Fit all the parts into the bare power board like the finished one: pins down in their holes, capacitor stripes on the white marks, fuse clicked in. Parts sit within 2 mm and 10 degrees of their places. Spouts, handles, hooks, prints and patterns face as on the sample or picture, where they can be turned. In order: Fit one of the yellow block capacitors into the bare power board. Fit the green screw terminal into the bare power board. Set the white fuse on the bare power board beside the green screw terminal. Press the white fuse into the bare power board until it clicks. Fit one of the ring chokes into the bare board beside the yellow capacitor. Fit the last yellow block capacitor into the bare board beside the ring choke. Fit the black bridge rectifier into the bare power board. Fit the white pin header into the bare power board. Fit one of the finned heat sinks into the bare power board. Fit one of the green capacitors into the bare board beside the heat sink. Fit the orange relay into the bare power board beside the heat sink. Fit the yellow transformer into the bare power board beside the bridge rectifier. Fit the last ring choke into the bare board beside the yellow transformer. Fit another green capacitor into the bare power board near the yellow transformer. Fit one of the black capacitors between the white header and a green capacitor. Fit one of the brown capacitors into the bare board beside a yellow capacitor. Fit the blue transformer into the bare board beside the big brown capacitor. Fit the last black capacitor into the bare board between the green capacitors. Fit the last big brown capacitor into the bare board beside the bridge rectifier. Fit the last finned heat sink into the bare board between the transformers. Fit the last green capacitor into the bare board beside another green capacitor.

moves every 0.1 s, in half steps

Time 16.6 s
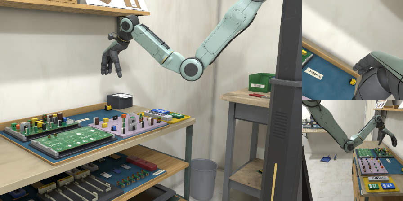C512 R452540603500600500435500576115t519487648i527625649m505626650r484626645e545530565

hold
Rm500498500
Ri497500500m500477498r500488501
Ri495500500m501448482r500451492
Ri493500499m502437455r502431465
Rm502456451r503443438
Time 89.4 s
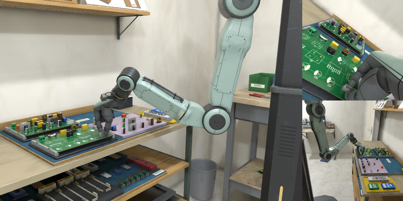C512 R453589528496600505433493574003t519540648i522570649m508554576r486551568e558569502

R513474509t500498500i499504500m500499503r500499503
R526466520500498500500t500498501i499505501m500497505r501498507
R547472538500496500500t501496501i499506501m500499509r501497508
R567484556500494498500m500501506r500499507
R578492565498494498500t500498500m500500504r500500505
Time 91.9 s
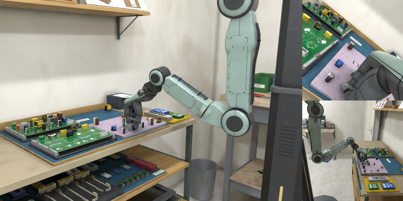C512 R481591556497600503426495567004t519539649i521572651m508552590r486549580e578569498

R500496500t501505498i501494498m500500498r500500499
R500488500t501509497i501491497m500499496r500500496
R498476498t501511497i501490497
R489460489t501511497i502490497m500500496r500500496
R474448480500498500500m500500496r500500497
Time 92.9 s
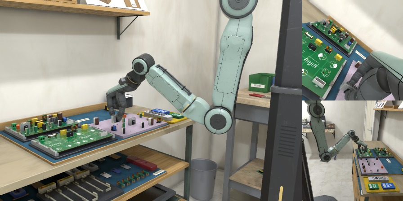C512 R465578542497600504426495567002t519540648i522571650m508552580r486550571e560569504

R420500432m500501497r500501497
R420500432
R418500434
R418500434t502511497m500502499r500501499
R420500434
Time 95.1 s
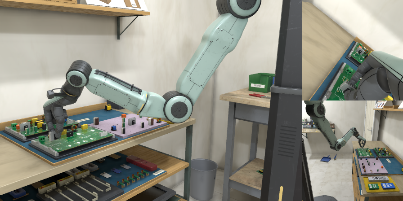C512 R414583501496600504426495567003t521540648i522571650m509554576r486552567e522556494

hold
R500506502500506500500
R502514504500510500500
R502518502
R500518500500502500500
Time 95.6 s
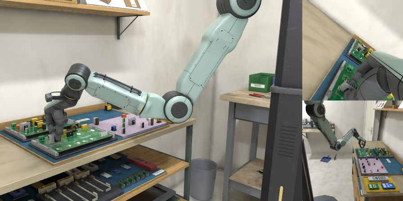C512 R414586501497600504429495571003t521540648i522571650m509554576r486552567e522556494

R500514500
R500510500
R500506500
hold
hold
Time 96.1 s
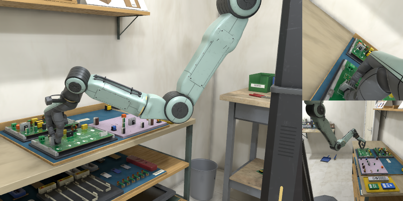C512 R414588501496600504430495571003t521540648i522571650m509554576r486552567e522557494

R500502500t501508498i501492497
Rt500503499i500497499
Rt500499500i500501500
hold
R500500500i500501500
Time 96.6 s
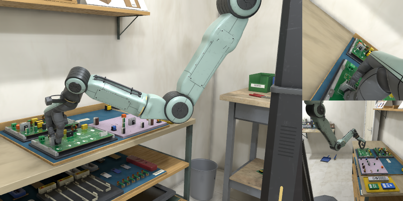C512 R414588501496600504430495571006t520538648i522572650m509554576r486552567e522557494

R502496500t501499500i500501500
R500490500t501497500i500503500
R500484500t501495500i500504500
R502472504500502500500t500497500i499505500m500500502r500499503
R507462511500504500500t499499500i499503500m500498508r500497507
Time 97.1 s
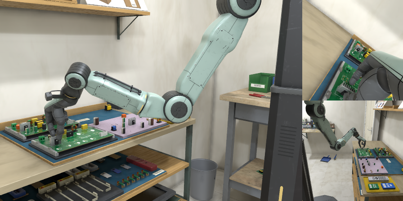C512 R414583502496600504430495571012t521534648i521578650m509554577r486551569e521556494

R520466528500510500500t499501500i499501500m500498509r500497508
R536478549500516500500m499499507r500499507
R548490569500524500500m499501504r500500505
R557496580500528500500m500500503
R560500586500530498500m500500503r500500502
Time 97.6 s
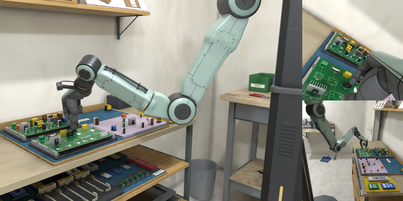C512 R426579518496600504446495584011t520535649i521578651m508553587r486549579e526559498

R560502586500530498500
R560500586502530500500m500500502
R560500586502530498500
R560500586500530498500
R560502586502530498500
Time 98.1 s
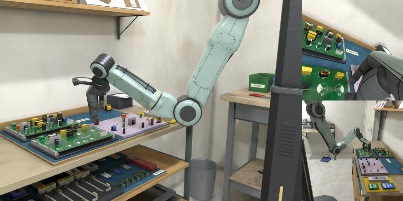C512 R443579542498600505471495596011t520535649i521578651m508552590r486549579e533562504

R560500586502530498500
R561500584500532498500
R560500586502532500500
R560500586502530500500
R561500584500530498500
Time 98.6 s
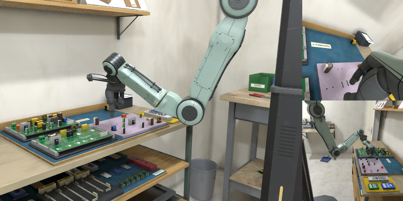C512 R460579565499600505500495600011t520535649i521578650m508552590r486549579e537563510

R558500586500530498500
R558502586502530498500
R560504586502530498500
R561508584502530498500
R559514584502530500500
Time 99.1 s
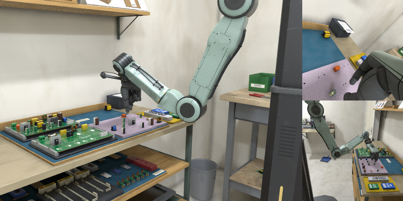C512 R477580589501600505528495596011t520535649i521578650m508552590r486549579e539563518

R557520582502528500500
R553524577502526498500
R539518558502520498500
R523512536502512500500
R511504515502506500500
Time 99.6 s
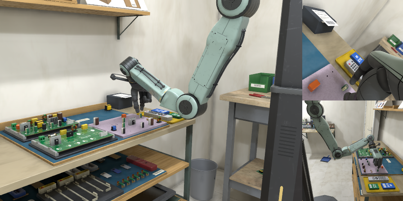C512 R487585604502600505545495589011t520535649i521578651m508552590r486549579e540562525

hold
hold
hold
hold
hold
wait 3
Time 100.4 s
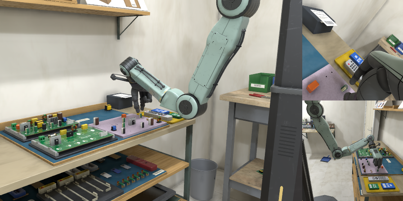C512 R488585604503600506546494589011t520535649i521578651m508552590r486549579e540562525

R501506506
R503514512500498500500
R503522516
R501526514500498500500
R501524508
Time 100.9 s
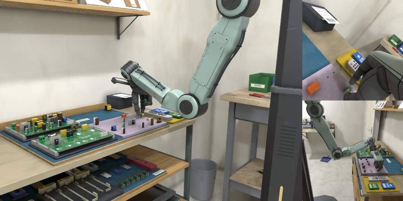C512 R488590608503600505545494589011t520535649i521578650m508552590r486549579e541562525

R502516502t499501500i500497500
R502508500t500504500i501494500
R500504500t500504500i501493500
Rt500504500i501493500
R500500500t500504500i501494500
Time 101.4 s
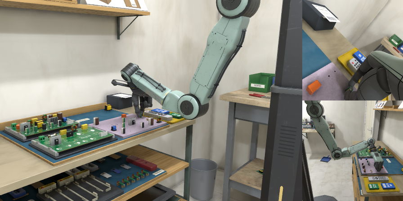C512 R488592608503600505545494589003t520539649i522570651m508552590r486549579e541562525

R500498500t500504500i501493499
R500496500t500501500i500496499
R500488500t500505498i500493497m500500498r500500498
R498478498500498500500t501510496i502490496m500499496r500500496
R493466487500490500500t501511497
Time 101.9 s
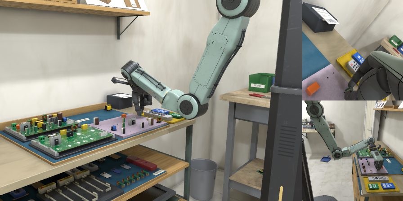C512 R488588607502600505543494590001t520540648i522568650m508552587r486549576e541562525

R486460475500480500500i502490497m500500496r500500497
R476470454500464500500i501490497m500500496r500500497
R464486434500448500500m500500496r500500497
R457494424500438500500m500500496r500501497
R455498422498434500500m500500496r500501497
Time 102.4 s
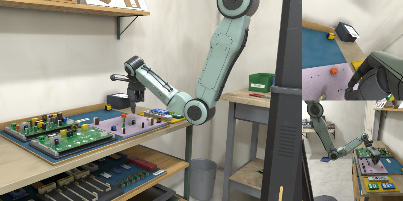C512 R479583592500600506501494600000t520540649i522568650m508552580r486549572e547565518

R455502420498434500500
R455502420500434502500m500501497r500501497
R455500420498434502500
R455500420498434502500
R455502420498434502500t501510497m500501498r500501499
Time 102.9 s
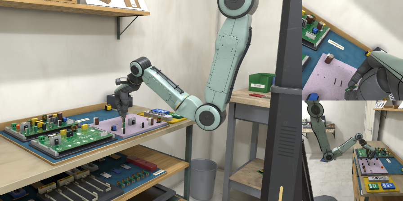C512 R467583570497600505442494582001t520540649i522568650m508553577r486551568e556568510

R455502420498434502500
R453500419498434502500
R453502421498434500500
R455502422498432500500
R455500420498432502500
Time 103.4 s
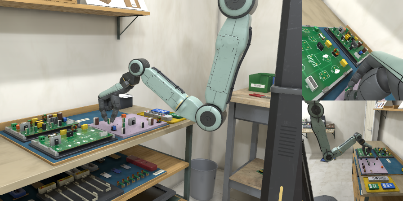C512 R454583548495600503405495532001t520541648i522568650m508554575r486551568e556568509

R453500419498434502500
R453500421498434502500
R453500421496434500500
R453500421496434500500
R453500421498434500500
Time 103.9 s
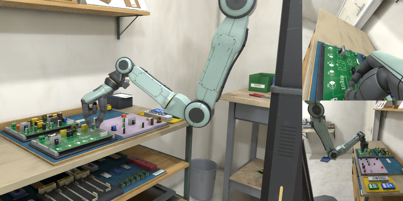C512 R442583526495600499405495471001t520541648i522568650m508554575r486551568e546566512

R453500421498434500500
R453500419498434500500
R453500419496434500500
R455504424496436500500
R458506430498440500500
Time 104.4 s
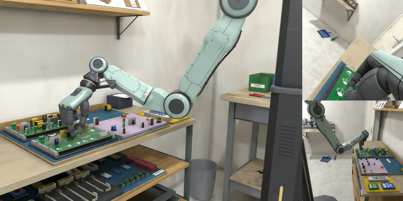C512 R429584505497600496439495421001t520541648i522568650m508554575r486551568e526558514

R469506447498456500500
R479502466498472502500
R492500483498486502500
R498500496
hold
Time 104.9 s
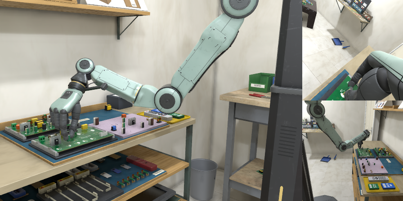C512 R426584498497600495455494411001t520541648i522568650m508554575r486551568e517553513

hold
R498508498500494500500
R498514496500490500500
R498514498500492500500
R500514500
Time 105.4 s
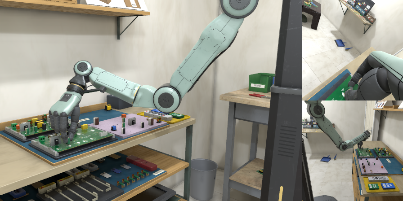C512 R425587497497600495460494409001t520541648i522568650m508554575r486551568e516552513

R500514500
R502512500
hold
R500510500
hold
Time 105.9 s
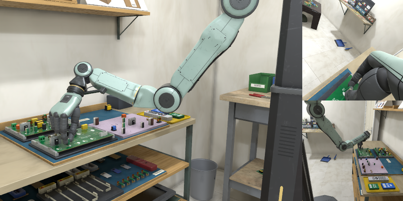C512 R425588497497600494460494409001t520541648i522568650m508554575r486551568e516553513

hold
R502504500
R500498500
R500494502
R500492502
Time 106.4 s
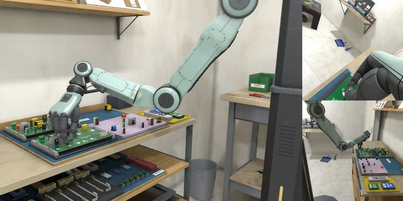C512 R425587498497600495460494409001t520541648i522568650m508554575r486551568e516553513

hold
hold
hold
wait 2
R500504500
R500508500
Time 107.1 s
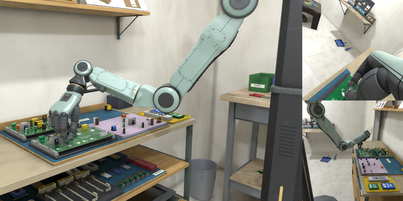C512 R425587498497600495459494409001t520541648i522568650m508554575r486551568e516552513

R500510500
R500510500
hold
R500502500
hold
hold
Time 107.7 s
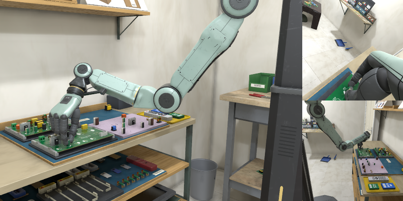C512 R425589498497600495460494409001t520541648i522568650m508554575r486551568e516553513

Rt501505499i501495499
R500502500t501500500i500499500
Rt500499500i500501500
R502500500
Rt500499500
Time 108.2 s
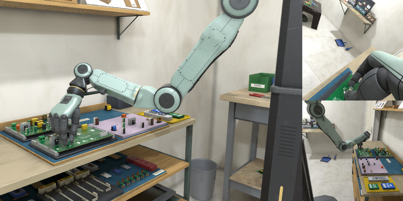C512 R426589498497600495460494409004t520539648i522570651m508554575r486551568e516553513

R500498500t500499500i500501500
R500492500t500495500i499505500
R500484500
R500476500t500498500i499505500m500498503r500499503
R500470502i500503499m500499505r500498507
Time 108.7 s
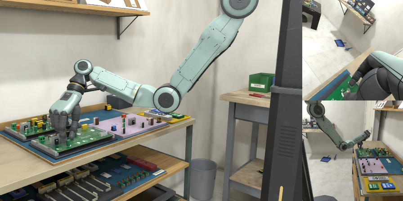C512 R425585498497600495460494409010t520535648i521575651m508553577r486551570e516552513

R503474514500502500500t500502500i500501499m500498506r500497508
R505486533t500501500i500501500m500500508r500499506
R510496563500504498500t500497500i499504500m500500505r500499505
R516498588500506498500t500496500i499504500
R519500600500508500500t500496500i499503500m500500503r500500502
